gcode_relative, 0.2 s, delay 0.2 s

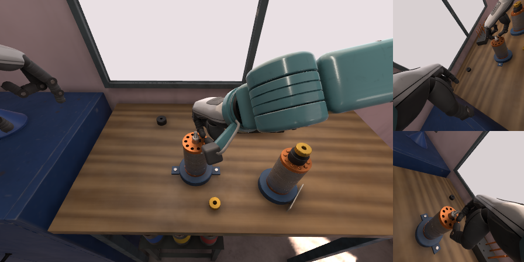R 442 -14 977, 8 4 -100, 86 50 9, 1, tips 18 34 106, 19 55 108, 7 45 63. L 419 288 1078, 0 0 -100, -87 50 0, 48, tips 15 -3 124, 15 -90 125, 6 -44 74. Base. Head 1 46. Camera 190 1 1266, 69 1 -72, 2 -100 0

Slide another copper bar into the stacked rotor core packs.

T1 G91 G1 X25.4 Y-18.9 Z8.2 A0.0 B0.0 C-2.7 S8.9
T1 M100 (thumb) -0.1 3.5 0.6
T1 M100 (middle) 0.0 0.0 2.0
T2 G91 G1 X0.0 Y0.0 Z0.0 A0.0 B0.0 C0.0 S48.7
